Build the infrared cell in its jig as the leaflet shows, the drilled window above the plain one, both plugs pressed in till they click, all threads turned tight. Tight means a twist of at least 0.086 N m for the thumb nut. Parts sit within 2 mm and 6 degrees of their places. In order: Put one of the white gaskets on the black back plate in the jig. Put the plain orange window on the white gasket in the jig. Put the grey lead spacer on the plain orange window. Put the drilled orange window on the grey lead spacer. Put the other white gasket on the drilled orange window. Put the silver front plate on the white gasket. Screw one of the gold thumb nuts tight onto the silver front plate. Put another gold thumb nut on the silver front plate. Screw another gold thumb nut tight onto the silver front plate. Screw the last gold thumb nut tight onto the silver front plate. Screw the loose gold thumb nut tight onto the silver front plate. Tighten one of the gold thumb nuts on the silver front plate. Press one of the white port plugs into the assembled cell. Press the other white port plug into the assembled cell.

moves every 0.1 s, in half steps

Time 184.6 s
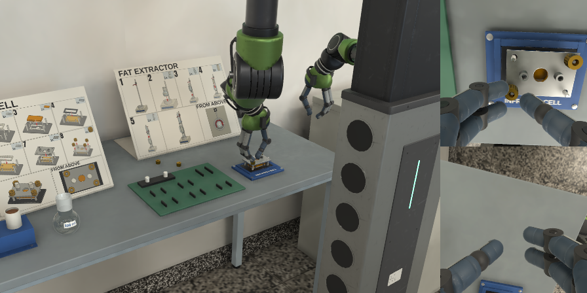C524 R581636631500600500581500441020t500481646i512518646m488518646e617567538 L529656586500600498579501561011t500515645i512487646m488487646e521569496

L499498502503388502500
L499498502505402503500
L500500500504422500500
L502506501504452500500
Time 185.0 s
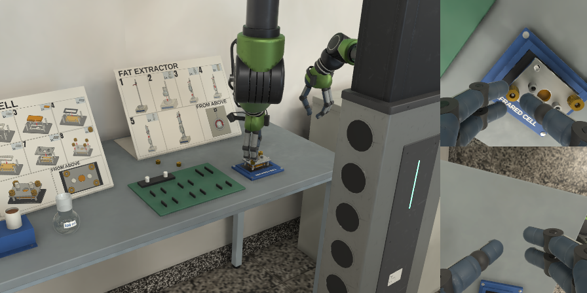C524 R581636631500600500581500441020t500481646i512518646m488518646e617567538 L529656587500600499529501596011t500515645i512487646m488487646e521569490

L502510501t500496500i500505500m500504500
L501510498502494501500
Li500505500m500504500
L501502498t500496500i500505500m500504500
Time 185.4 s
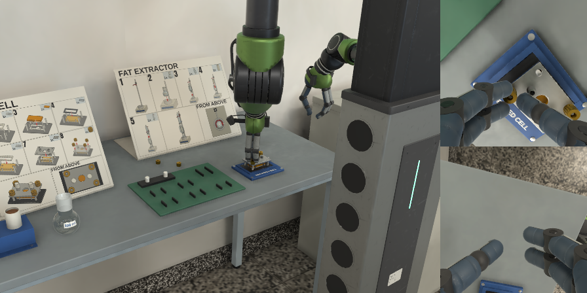C524 R581636631500600500581500441020t500481646i512518646m488518646e617567538 L529657587500600500520500598004t500511645i512491647m488490646e521569490

Li500505500m500504500
Lt500496500m500504500
Lt500501500i500501499m500501500
Lt500497499i500503498m500502499
Lt500496498i500504498m500503499
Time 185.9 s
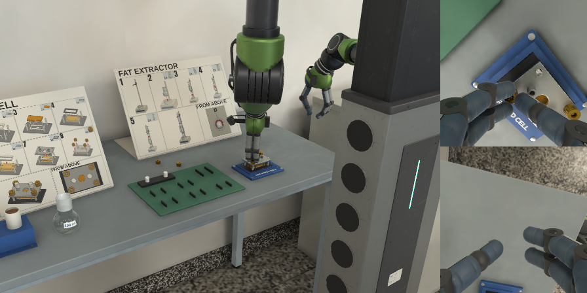C524 R581636631500600500581500441020t500481646i512518646m488518646e617567538 L529658587500600500520500598000t500509645i512494646m488493646e521569490

Lt500498499i500502499m500501499
L499496497t500503500i500496500m500496500
L499490497t500508501i500492500m500492500
L499484497t500504501i500495501m500495501
L490472501500498500500t500508501i500491501m500492501
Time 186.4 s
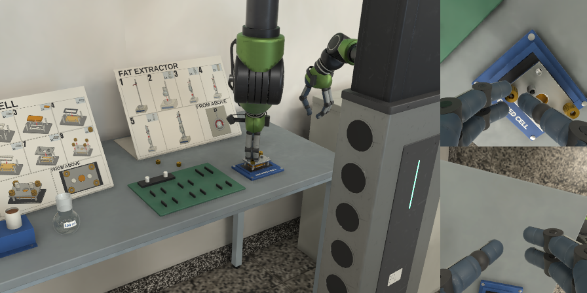C524 R581636631500600500581500441020t500481646i512518646m488518646e617567538 L529657587500600500520500598007t500513645i512489646m488489646e521569489

L475464504500496500500t500506500i500494500
L443462510500494500500t500505500m500495500
L413470513500492500500
L389480518500492500500
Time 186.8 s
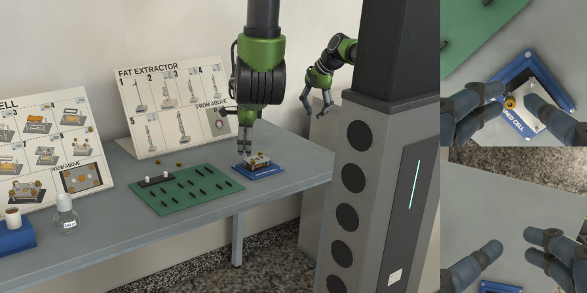C524 R581636631500600500581500441020t500481646i512518646m488518646e617567538 L521651588500600500517500599019t500519646i512483646m488483647e521569489

L378490521500492500500
L376496521499494502500
L373498522499494502500
L373498522501494503500
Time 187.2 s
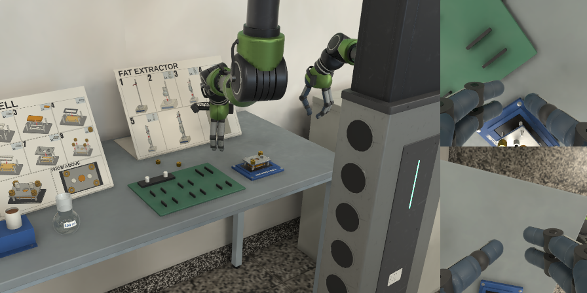C524 R581636631500600500581500441020t500481646i512518646m488518646e617567538 L499650592501600500513500599020t500519646i512482646m488482647e521569496

L374500520501492503500
L379514519
L388528517500494500500
L415542514500492500500
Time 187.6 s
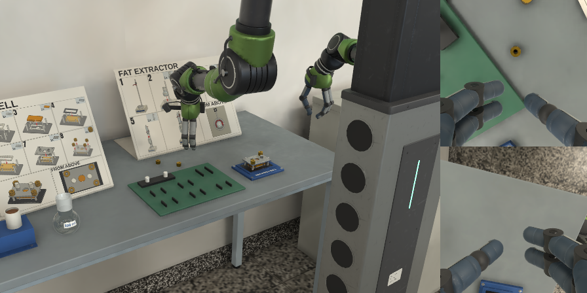C524 R581636631500600500581500441020t500481646i512518646m488518646e617567538 L481651596500600500509500600020t500519646i512482646m488482647e515568506

L444546508
L473534502499494502500
hold
L498504499
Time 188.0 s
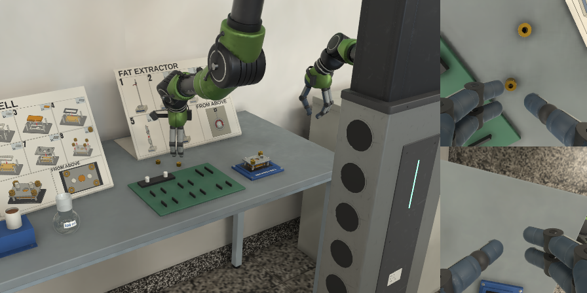C524 R581636631500600500581500441020t500481646i512518646m488518646e617567538 L471658597500600499505501600020t500519646i512482646m488482647e510567512

hold
hold
hold
L501498498
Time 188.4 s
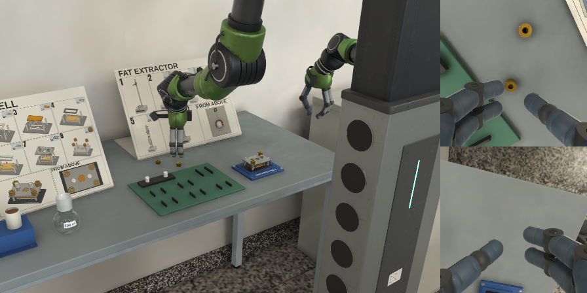C524 R581636631500600500581500441020t500481646i512518646m488518646e617567538 L471658597500600499505501600020t500519646i512482646m488482647e510567512

L501500498t500497500i500502500m500502500
L501512498502500501500t500496499m500503499
L504526498t500498500m500502500
L503534499t500497499i500502499m500502499
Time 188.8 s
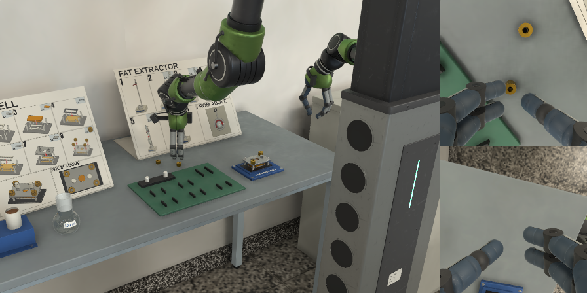C524 R581636631500600500581500441020t500481646i512518646m488518646e617567538 L471661597500600500505500600015t500516645i512484646m488484646e510567513

L504536498t500501500i500501500m500501500
L501530498t500501500
L501524498t500498501i500502501m500502501
L501514498t500496500i500504500m500504500
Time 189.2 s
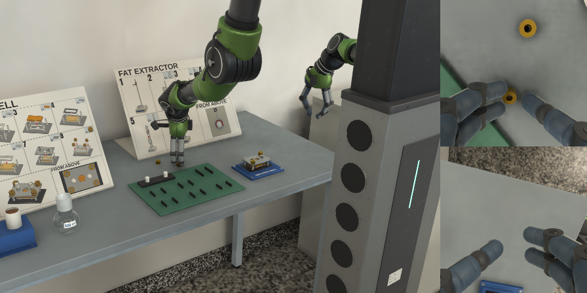C524 R581636631500600500581500441020t500481646i512518646m488518646e617567538 L471666597500600500505500600014t500516645i512485646m488485646e508566516

Lt500495500i500505500m500505500
Lt500495500i500505500m500505500
Lt500495500i500505500m500505500
Lt500501500i500502500m500505500
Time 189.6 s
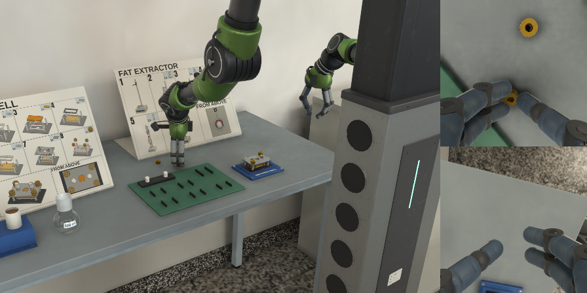C524 R581636631500600500581500441020t500481646i512518646m488518646e617567538 L471667597500600500505500600005t500511646i512489647m488489647e508566516

Lt500497499i500502499m500502499
Lt500494497i500504498m500504498
Lt500492497m500503498
Li500505498m500504498
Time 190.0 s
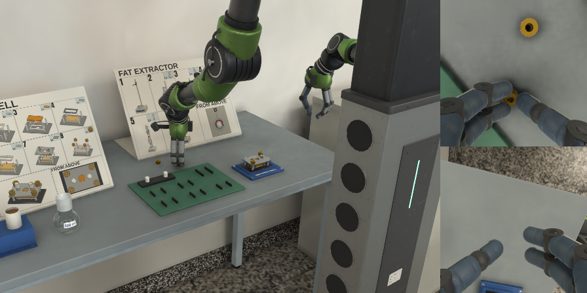C524 R581636631500600500581500441020t500481646i512518646m488518646e617567538 L471667597500600500505500600003t500511645i512490647m488491647e508566516

hold
Lm500505498
Li500506498
hold
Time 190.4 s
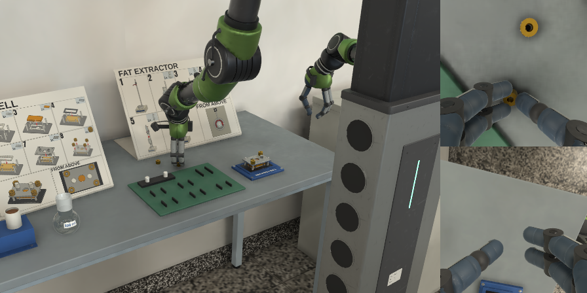C524 R581636631500600500581500441020t500481646i512518646m488518646e617567538 L471667597500600500505500600003t500510645i512490647m488491646e508566516

hold
L501492498t500493497
L501484498
L501478498m500505498
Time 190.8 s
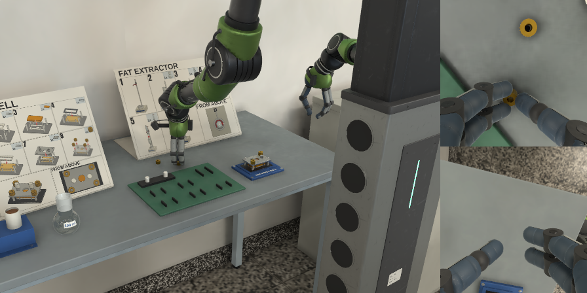C524 R581636631500600500581500441020t500481646i512518646m488518646e617567538 L471665597500600500505500600003t500510645i512490647m488491646e509566516

L501474498
L505464499500504500500i500507497
L513450498500508500500m500506498
L539434497500510500500t500493497
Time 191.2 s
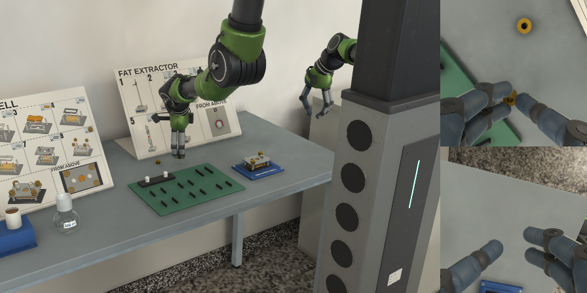C524 R581636631500600500581500441020t500481646i512518646m488518646e617567538 L472659597500600500508500600002t500510645i512490647m488491646e511567512

L568428496500510500500
L598440496500512500500t500492497i500507497
L617464495500512500500
L629484495501512498500
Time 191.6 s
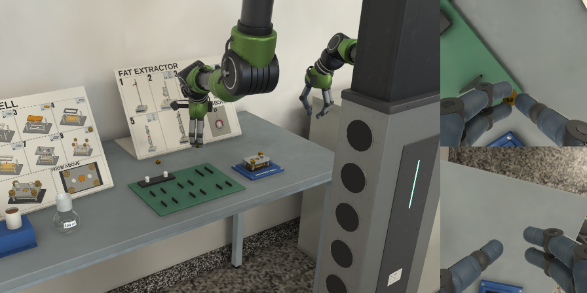C524 R581636631500600500581500441020t500481646i512518646m488518646e617567538 L489650597499600500515500599002t500510645i512490647m488492646e517569503

L633496495501510498500
L633500495501510498500
L633500495500510500500
L633500495501512498500
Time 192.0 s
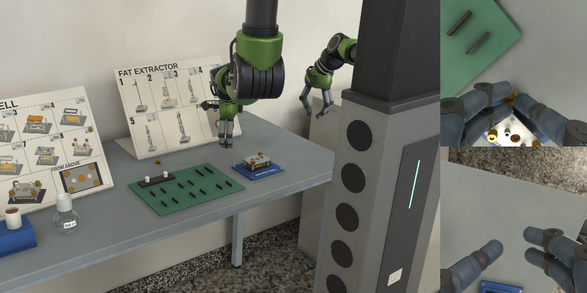C524 R581636631500600500581500441020t500481646i512518646m488518646e617567538 L512650596499600500521500598001t500510645i512490647m488492646e521569497

L634498494501512498500
L632504493499512497500
L627510494499510497500
L603522496501510498500
